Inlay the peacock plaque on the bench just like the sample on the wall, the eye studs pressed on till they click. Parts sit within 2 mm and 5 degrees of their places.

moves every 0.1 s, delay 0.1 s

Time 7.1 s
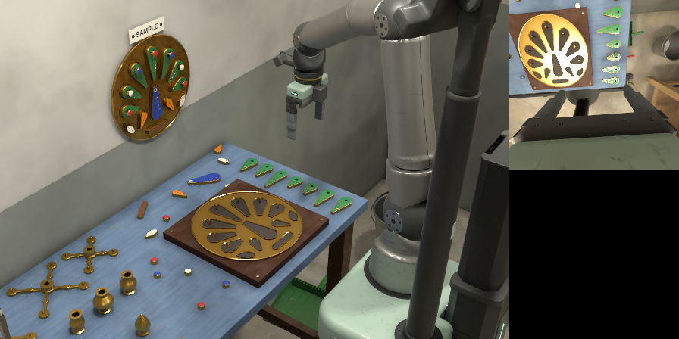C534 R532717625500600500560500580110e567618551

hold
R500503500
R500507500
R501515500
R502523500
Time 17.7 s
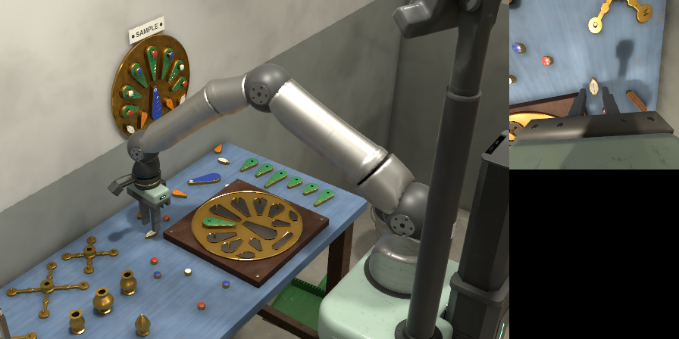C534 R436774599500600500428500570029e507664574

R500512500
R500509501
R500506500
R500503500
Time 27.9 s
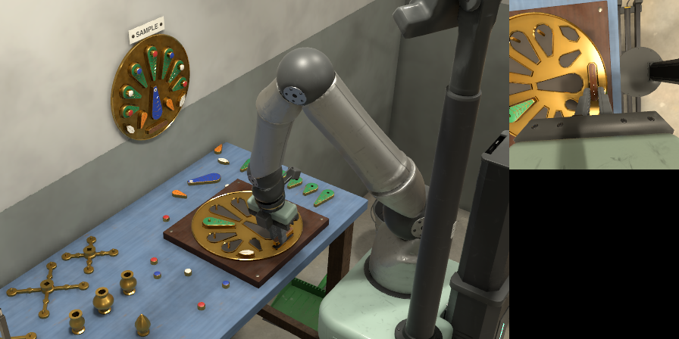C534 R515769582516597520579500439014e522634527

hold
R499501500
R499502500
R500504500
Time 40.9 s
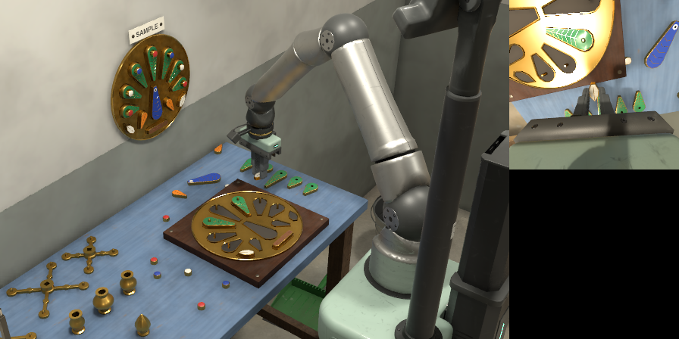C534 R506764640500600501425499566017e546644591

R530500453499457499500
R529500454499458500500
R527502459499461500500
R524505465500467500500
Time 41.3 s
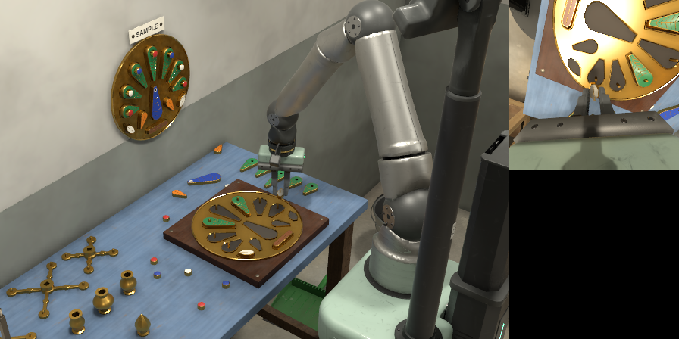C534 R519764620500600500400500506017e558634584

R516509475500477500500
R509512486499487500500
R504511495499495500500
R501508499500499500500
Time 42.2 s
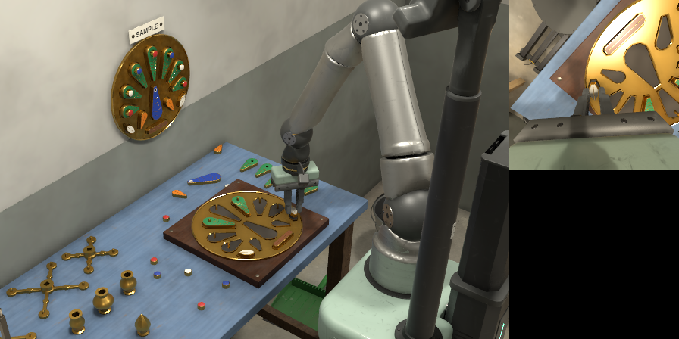C534 R525770610500600500403500475017e561633584

R500503500
R499504500
R499504500
R500504500
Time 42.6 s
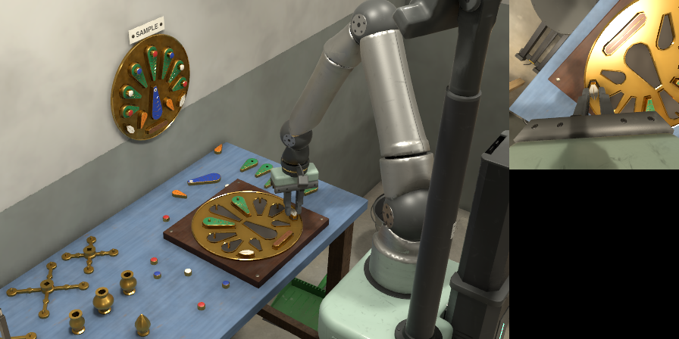C534 R525772610500600500403500475017e561633584

R501503500500500501510
R501502500500500501507
R500500500
hold
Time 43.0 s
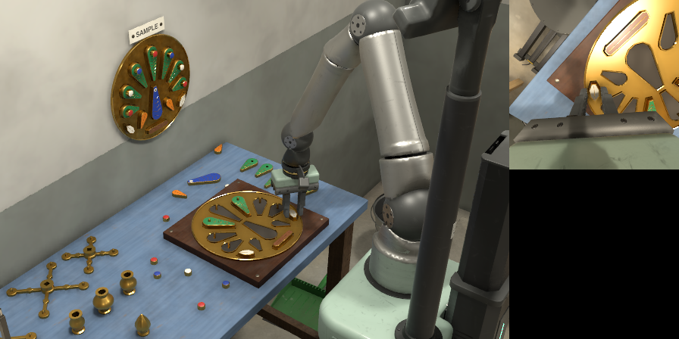C534 R525773610499600500403499475024e560634585

hold
hold
R500494500
R501488501500501500500
R503484505500504499500
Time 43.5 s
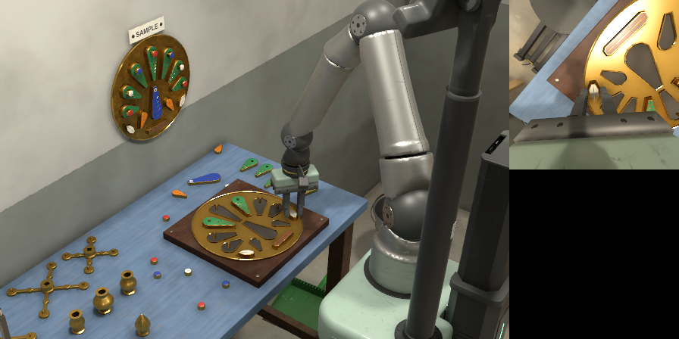C534 R525772610499600500403499475024e561634585

R505483512500509499503
R510487527500518500500
R515494541499527500512
R519499550499533500500
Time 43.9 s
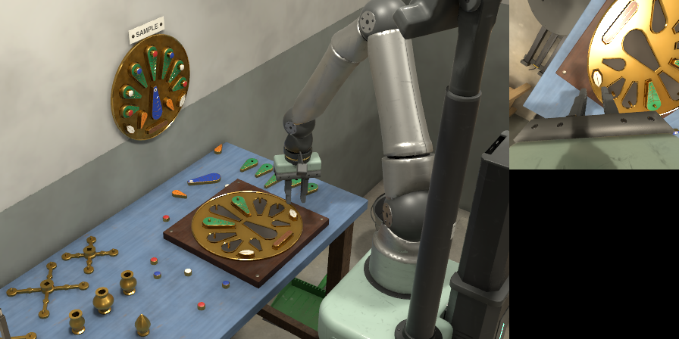C534 R527765617499600501400500491027e565631582

R521501554500536500506
R520505551500535500500
R518510544500530499500
R512513531501521499500
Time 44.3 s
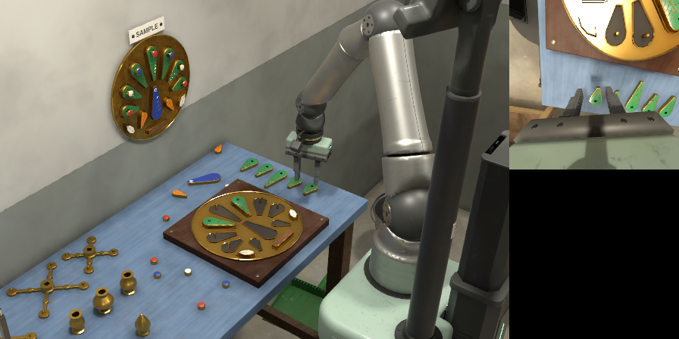C534 R536765639499600499409500542042e567637591

R506515517501512500500
R503512507
R501509502
hold
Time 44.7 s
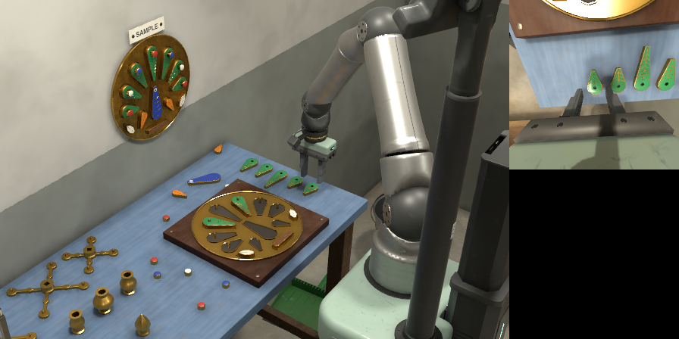C534 R540771648500600500421500561042e566643597

hold
hold
R499504500500501500500
R499509501
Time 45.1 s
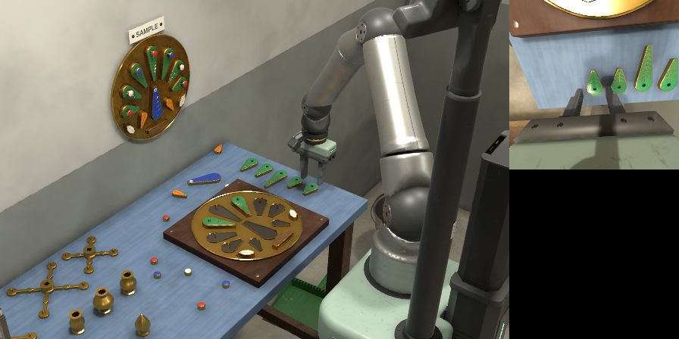C534 R540772648500600500420500561042e566643598

R499512501
R500512500
R500510499
R500506500
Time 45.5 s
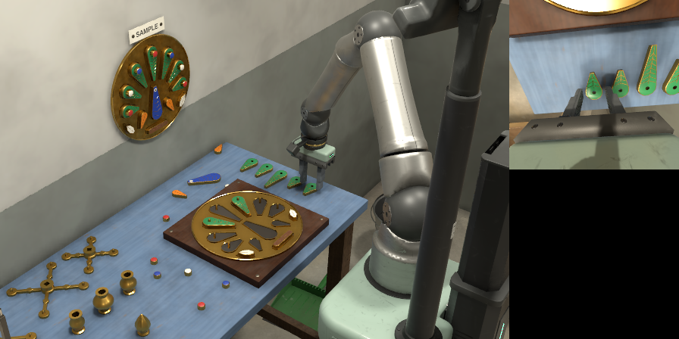C534 R540777648500600500421500561042e565646600

R500503500
R500501500500500500460
R500500500500500500460
R500500500500500500490
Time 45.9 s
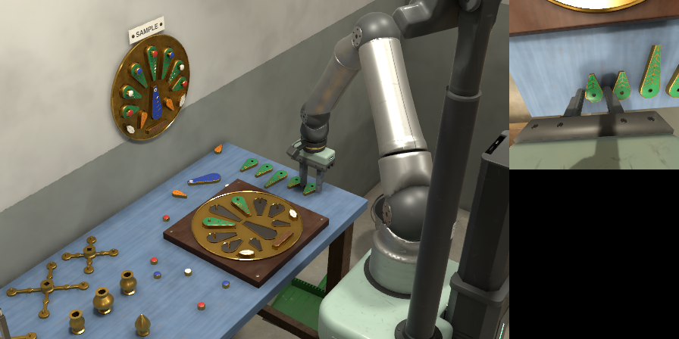C534 R539779648500600500421500561033e565647601

R500500500500500500490
R500499500500500500490
R500494500
R499487498
R494478491500499500500
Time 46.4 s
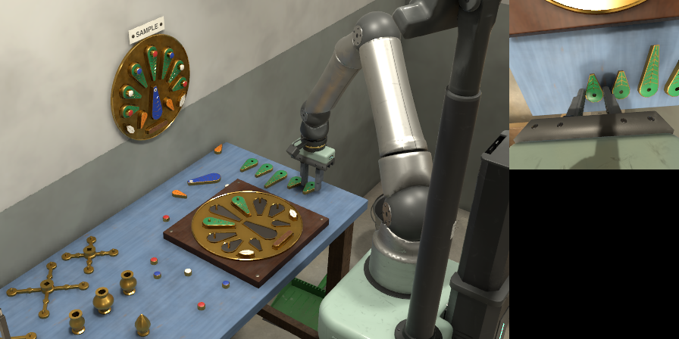C534 R539777648500600500421500561033e565646601

R486472483500497500500
R476474470500495499500e488478472
R468480460500494499500e483480471
R463489454500494500500e482485474
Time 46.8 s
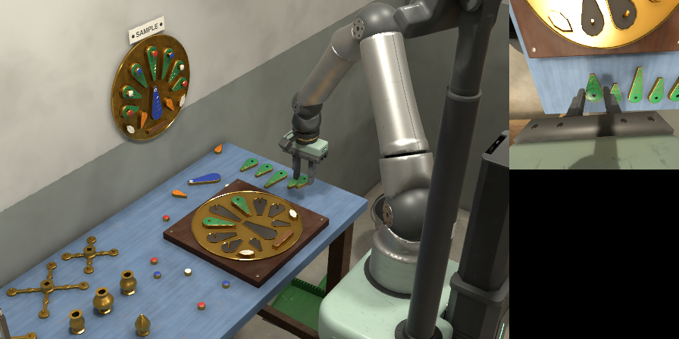C534 R531766638500600500418500557033e563638592

R464497455500494500500
R470503462499494500500
R478506472499496500500
R488506485500498501500
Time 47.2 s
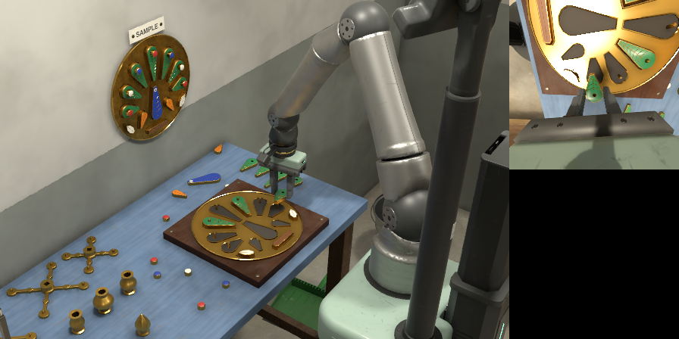C534 R517765620501600500413500549033e555634582

R495505494
hold
R499501500
hold
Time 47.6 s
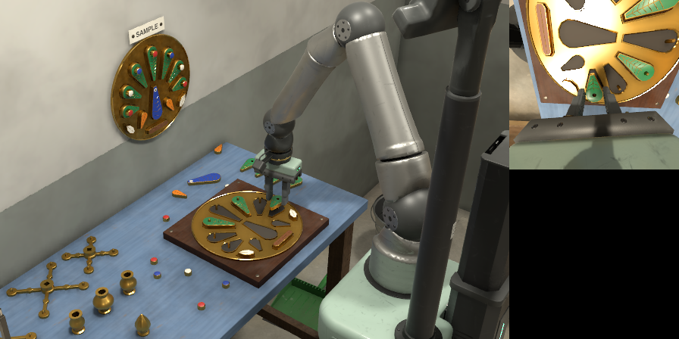C534 R515767618500600500413500548033e552634582

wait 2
R500501500499500500500
R500503500
R500504500499500500500
R500505500
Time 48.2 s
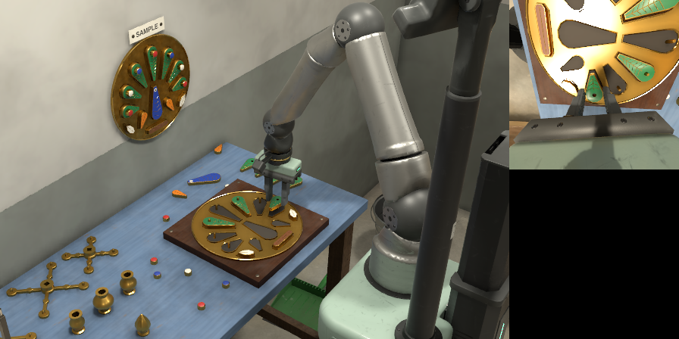C534 R515768618500600499413500548033e552635583

R500505500
R500505500
R500505500
R500505500
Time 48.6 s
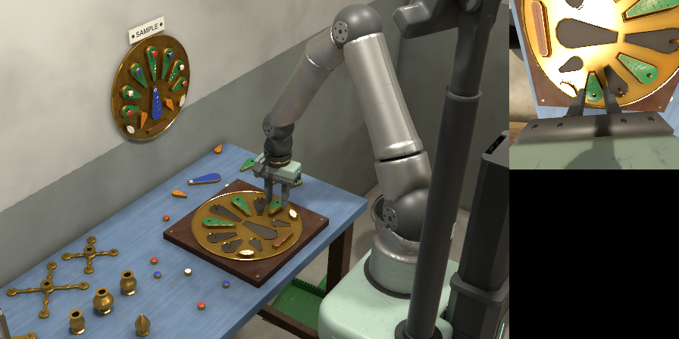C534 R515770618500600499413500548033e551636584

R500504500
R500504500500500500510
R500503500500500500506
R500501500
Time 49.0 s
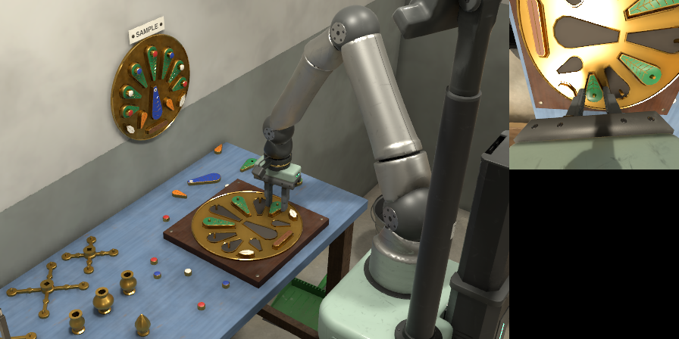C534 R515772618500600499412500548036e551637585

hold
hold
hold
R500494500
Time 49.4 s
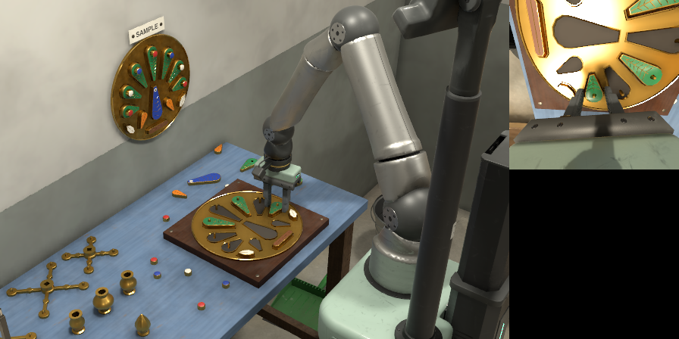C534 R515773618500600499412500548039e550637585

R500488501
R500483505
R498482514500501500500
R497487530500503500500
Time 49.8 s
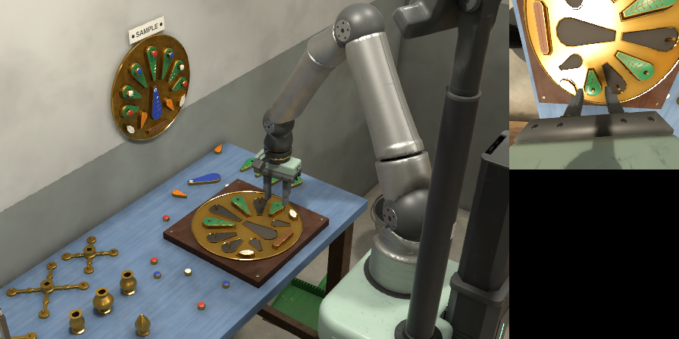C534 R515767619500600499413500549039e553635583

R496494544500504500500
R495499554500505500500
R494500560501505500503
R494501562501505500500
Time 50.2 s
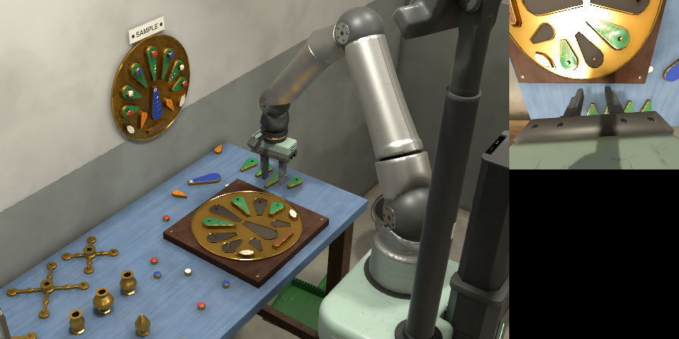C534 R513764640500600499416500554042e554640590

R494501561501505500500
R494505556501505500500
R495510549501504500500
R497514534501503500500
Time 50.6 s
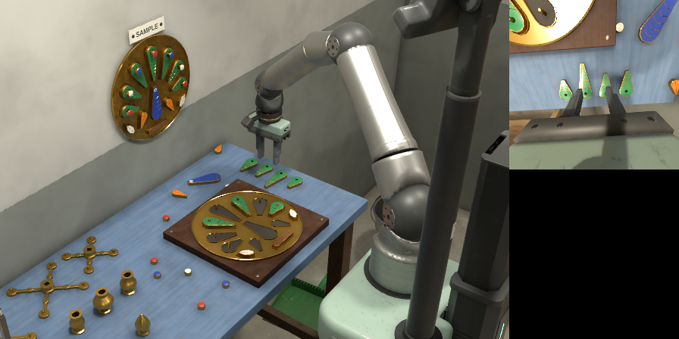C534 R510766665500600499420500560042e552653603

R498515519
R498513507
R499509502
R500504500
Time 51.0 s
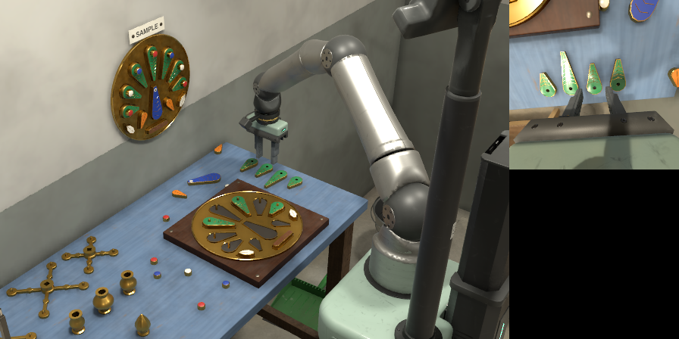C534 R509772673500600500421500562042e550663609

hold
hold
hold
R499505500
R499509500
